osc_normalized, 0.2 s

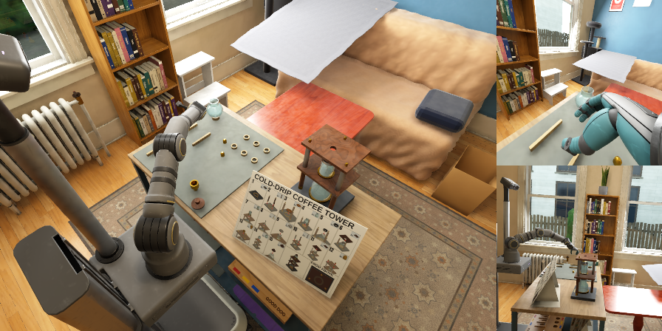R 559 482 179, -16 56 -81, 97 25 -2, 40, tips 12 13 105, 18 66 105, 4 66 106. Base. Camera -45 -462 1063, 47 46 -75, 69 -73 -1

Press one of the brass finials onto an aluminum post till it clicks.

[0.178, -0.215, -0.068, 0.105, 0.018, 0.026, 0.02, 0.000, 0.000, 0.000, 0.000, 0.000, 0.000, 0.000, 0.000, 0.000, 0.000, 0.000, 0.000]
